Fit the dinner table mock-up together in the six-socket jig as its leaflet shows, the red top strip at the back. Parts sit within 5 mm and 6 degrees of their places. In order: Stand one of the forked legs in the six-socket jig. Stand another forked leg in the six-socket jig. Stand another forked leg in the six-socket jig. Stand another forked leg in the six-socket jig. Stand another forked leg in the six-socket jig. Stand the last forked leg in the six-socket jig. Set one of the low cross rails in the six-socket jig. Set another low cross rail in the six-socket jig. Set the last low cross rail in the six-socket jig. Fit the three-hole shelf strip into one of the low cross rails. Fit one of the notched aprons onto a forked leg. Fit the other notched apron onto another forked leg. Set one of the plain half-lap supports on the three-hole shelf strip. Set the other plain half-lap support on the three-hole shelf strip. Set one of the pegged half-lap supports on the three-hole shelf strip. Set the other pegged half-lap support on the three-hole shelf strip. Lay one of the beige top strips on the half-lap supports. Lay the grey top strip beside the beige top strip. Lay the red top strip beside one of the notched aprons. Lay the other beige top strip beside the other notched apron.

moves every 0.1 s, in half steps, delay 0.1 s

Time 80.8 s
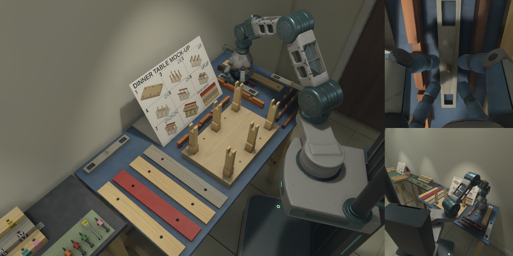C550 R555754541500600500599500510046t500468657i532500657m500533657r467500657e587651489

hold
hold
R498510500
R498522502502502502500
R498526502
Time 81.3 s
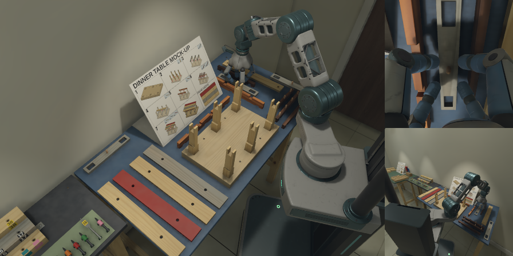C550 R555757541500600500600500510046t500468657i532500657m500533657r467500657e587652490

R500520500
R500512498
hold
hold
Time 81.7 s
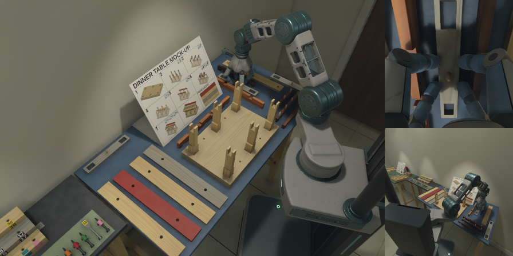C550 R555759541499600501600501509046t500468657i532500657m500533657r467500657e586653490

hold
Rt500510500i490500500m500490500r511500500
Rt500503500i495500499m500495499r505500499
Rt500503498i494500497m500493497r507500497
Rt500506497i491500496m500491496r509500496
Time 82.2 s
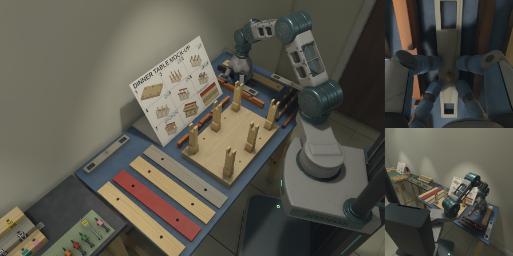C550 R555759541499600501600501509039t500471657i529500657m500529657r471500657e586652490

Ri489500496m500490496r510500496
Rt500508498i488500496m500489496r512500496
R500498500i487500496m500487496r513500496
R500492500t500509497i486500495m500486495r514500495
R500476498t500510496i485500494m500485494r515500494
R500452496
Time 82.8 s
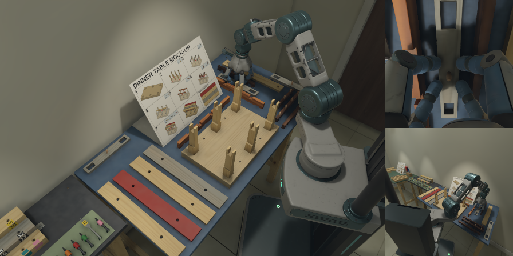C550 R555758541499600501600501509039t500471657i528500657m500529657r472500657e587651489

R503430484
R506414466
R507410446e533454442
R510416430498500498500e538454436
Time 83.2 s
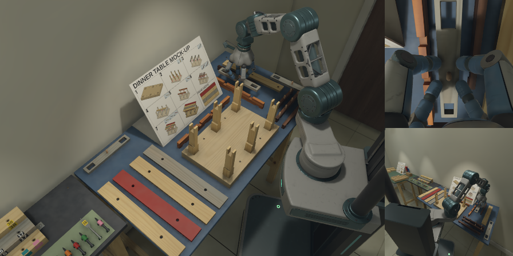C550 R555743536499600501600501509038t500471657i528500657m500529657r472500657e592643480

R513424423e540456432
R511426420
R511426418
R513426419
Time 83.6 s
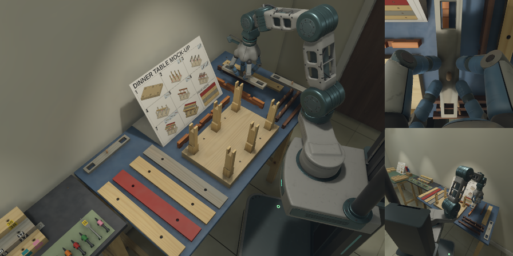C550 R558727520500600501600500509038t500471657i528500657m500529657r472500657e601634465

R513428419
R513428419
R511430417
R513436413
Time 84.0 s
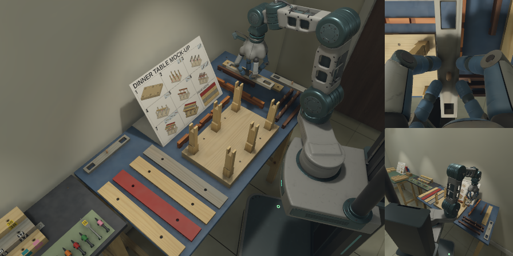C550 R560714505499600501600500509038t500471657i528500657m500529657r472500657e609631454

R513456411
R513482411e552508461
R510508424
R509528448
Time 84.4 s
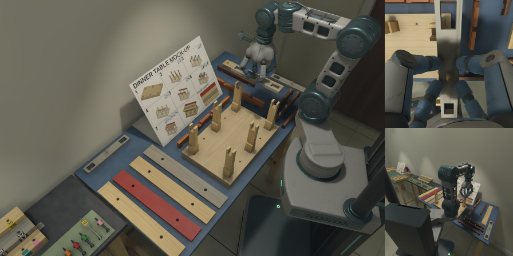C550 R563705485500600501600500509038t500471657i528500657m500529657r472500657e622632441

R504528472
R501516488
hold
R500500500498498500500
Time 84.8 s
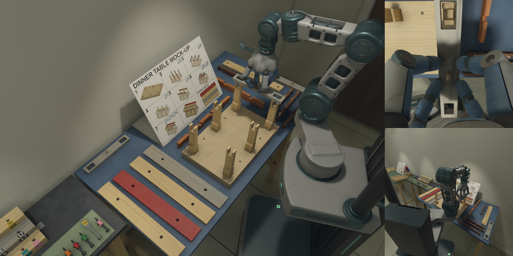C550 R564709480500600501600500509038t500471657i528500657m500529657r472500657e624632440

hold
hold
hold
R498504500
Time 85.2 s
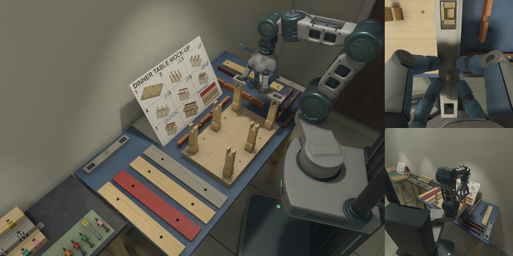C550 R564709480500600500600500510038t500471657i528500657m500529657r472500657e623632440

R498508502
R498510502
R500510502500500502500
R500510500
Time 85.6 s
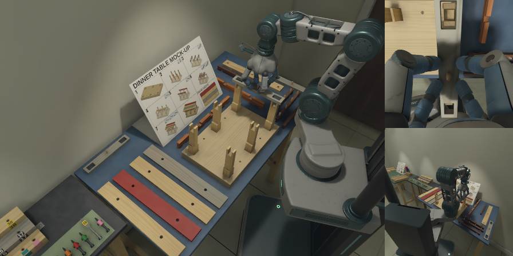C550 R564711480500600500600500510038t500471657i528500657m500529657r472500657e623632441

R500510500
R498510500
R498510500
R500510500
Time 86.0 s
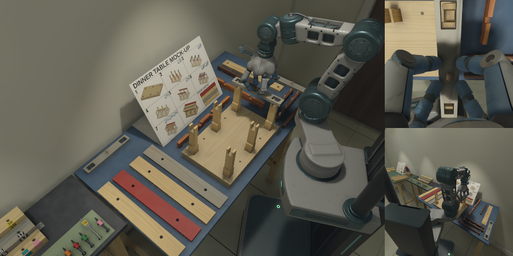C550 R564713480499600500600501510038t500471657i528500657m500529657r472500657e623632441

R502510500
R500512500
R500510500
R500506500
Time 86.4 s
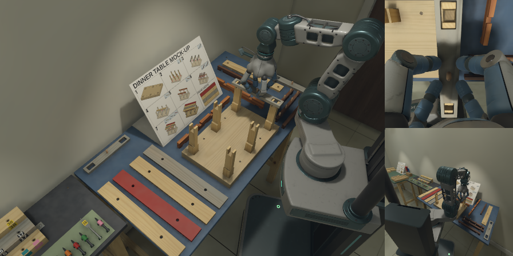C550 R564716480499600500600501510038t500471657i528500657m500529657r472500657e622632441

hold
hold
hold
R500520500
R500544500
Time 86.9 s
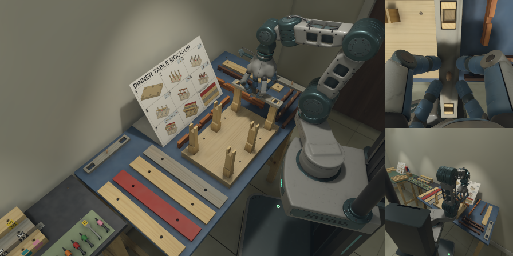C550 R564717480499600500600501510038t500471657i528500657m500529657r472500657e622632441

R500558500
R500562500
R500564500
R500562500e478496527
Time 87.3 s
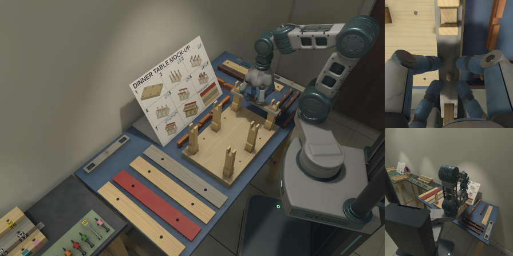C550 R564730480499600499600501510038t500471657i528500657m500529657r472500657e616631444

R500550500e484498527
R502536500e491500521
R500524500e493500514
R500516500e495500510
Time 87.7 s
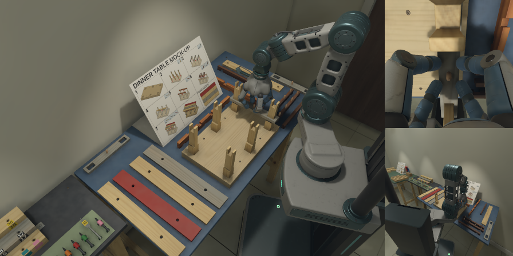C550 R564739480499600500600501510038t500471657i528500657m500529657r472500657e613631449

R500508500e498500506
hold
hold
hold
R500500500
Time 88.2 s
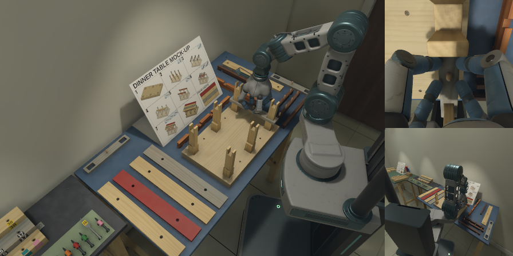C550 R564740480499600500600501510038t500471657i528500657m500529657r472500657e613631450

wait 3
Rm500486494
Rt500504498i492500497m500492497r508500497
Rt500497500i502500499m500502499r498500499
Rt500494500i506500500m500506500r494500500
Rt500493501i507500501m500507501r493500501
Rt500496501i506500501r494500501
R500490500m500502501
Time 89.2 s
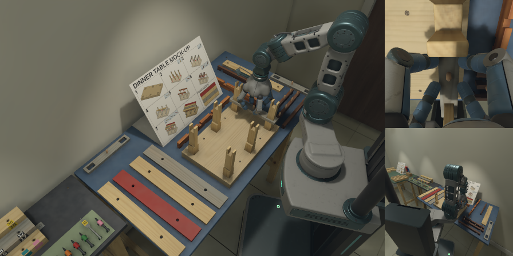C550 R564740480499600500600501510049t500465657i533500657m500534657r466500657e613631450

R502466502i501500500r499500500
R508440506500496500500
R517420515500488500500
R524418527500480500500
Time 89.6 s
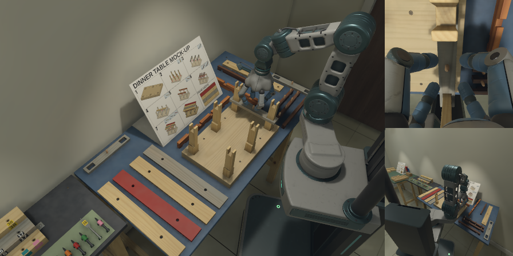C550 R565729482499600500599501514051t500465658i535500658m500535658r465500658e620631446

R532440538500474498500
R535468546500470498500
R539492554500466498500
R541508557500464500500
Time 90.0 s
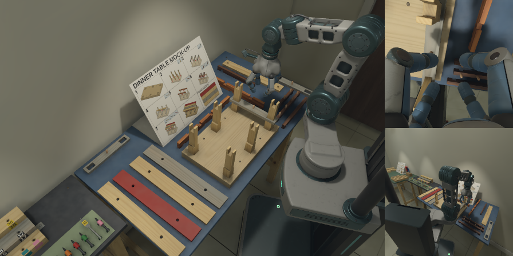C550 R573720491499600500594501534051t500465658i535500658m500535658r465500658e623631445

R541520558500462500500
R539524558500462500500
R537526560502464498500
R539526560502464500500
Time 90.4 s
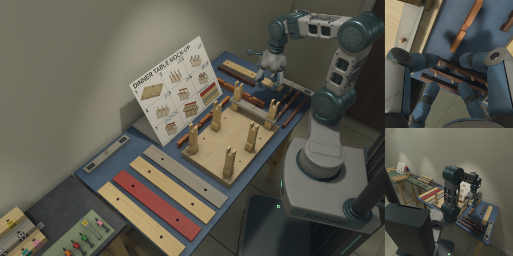C550 R580724502499600499583501556051t500465658i535500658m500535658r465500658e622631449

R539528558502462500500
R541528557502462500500
R539528556502464500500
R541526557502464500500
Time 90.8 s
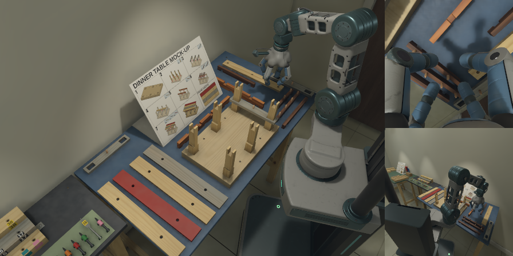C550 R589731516499600500562501578051t500465658i535500658m500535658r465500658e620633460

R545526555502464500500e510516543
R545528551502462500500e514518541
R547528549502462500500
R551526547502464498500
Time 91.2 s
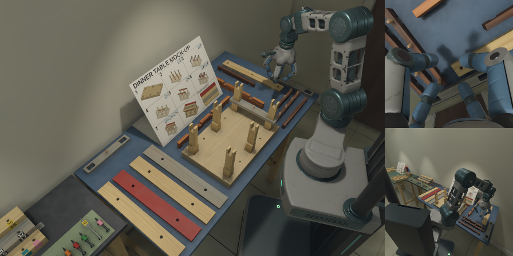C550 R597736525499600500542501591051t500465658i535500658m500535658r465500658e622635466

R554526543500464498500
R558528539500464500500
R560528536502462500500
R562530532502464500500
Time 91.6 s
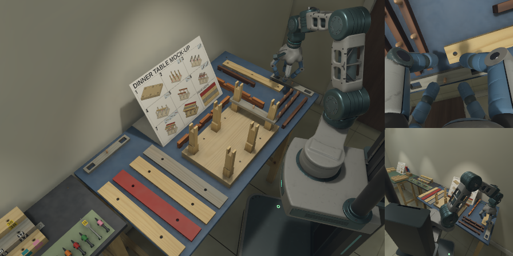C550 R609742534500600499517501599051t500465658i535500658m500535658r465500658e625639474

R559538526502466500500
R551546521500470500500
R535548512500480500500
R518542505502490498500
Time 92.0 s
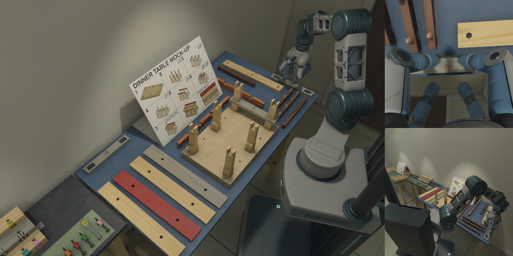C550 R621750540499600499493501600051t500465658i535500658m500535658r465500658e630644480

R506524500
hold
hold
Rt500503500i497500500m500498500r503500500
Rt500503499i495500499m500495499r505500499
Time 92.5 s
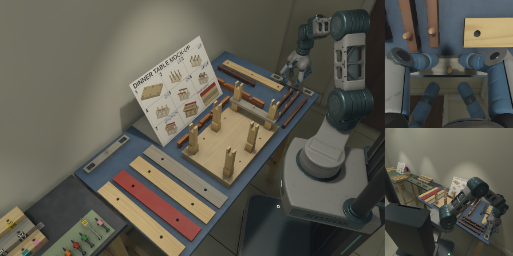C550 R622754540500600500490500600050t500466658i535500658m500535658r465500658e630646483

Rt500502500i498500500m500498500r503500500
R498508500i499500500r501500500
R498520500500500502500
R498526500
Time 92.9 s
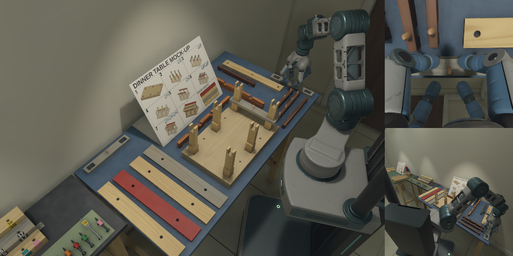C550 R622756540500600500490500600045t500467658i532500657m500532658r468500657e630646483

R500522500
R500514500
hold
hold
